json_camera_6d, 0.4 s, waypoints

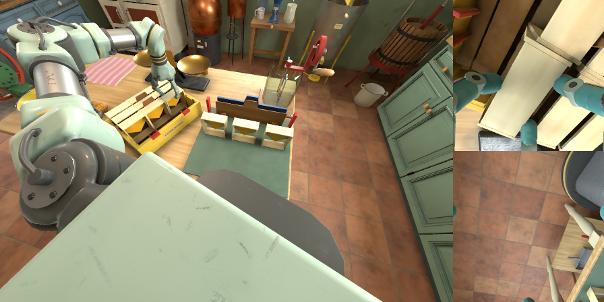R 531 210 181, 0 51 86, -85 -46 27, 142, tips 0 -82 147, 71 41 147, -71 41 147. L -268 -281 720, -6 46 89, -93 29 -21, 56, tips 0 36 147, 32 -19 147, -31 -17 146. Base. Head 32 59. Camera 1401, 0 -51 -86
{"right": {"position": [0.531, 0.210, 0.181], "rotation": [-0.534, 0.728, -0.430, -0.845, -0.460, 0.271], "gripper": 0.142, "thumb": [0.000, -0.082, 0.147], "index": [0.071, 0.041, 0.147], "middle": [-0.071, 0.041, 0.147]}, "left": {"position": [-0.268, -0.281, 0.720], "rotation": [0.360, 0.837, -0.412, -0.931, 0.295, -0.215], "gripper": 0.056, "thumb": [0.000, 0.036, 0.147], "index": [0.032, -0.019, 0.147], "middle": [-0.031, -0.017, 0.146]}, "base": [0.000, 0.000, 0.000], "head": [0.564, 1.033]}

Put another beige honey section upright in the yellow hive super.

{"right": {"position": [0.531, 0.210, 0.181], "rotation": [-0.534, 0.726, -0.433, -0.845, -0.459, 0.273], "gripper": 0.142, "thumb": [0.000, -0.082, 0.147], "index": [0.071, 0.041, 0.147], "middle": [-0.071, 0.041, 0.147]}, "left": {"position": [-0.268, -0.281, 0.719], "rotation": [0.360, 0.837, -0.412, -0.931, 0.295, -0.215], "gripper": 0.053, "thumb": [0.000, 0.036, 0.147], "index": [0.031, -0.018, 0.147], "middle": [-0.030, -0.017, 0.146]}, "base": [0.000, 0.000, 0.000], "head": [0.562, 1.033]}
